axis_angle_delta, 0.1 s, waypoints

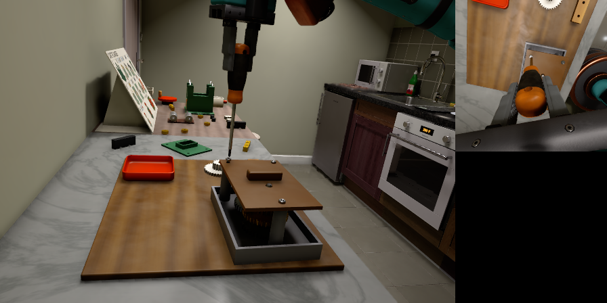R 774 -96 299, 1 -1 -100, -78 -62 0, 33. Camera 775 509 334, 0 -95 -32, -100 -4 9

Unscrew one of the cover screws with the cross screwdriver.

position: -1.5 -0.6 1.5; rotation: -0.01 0.00 -1.00 40.7; gripper: 2.4
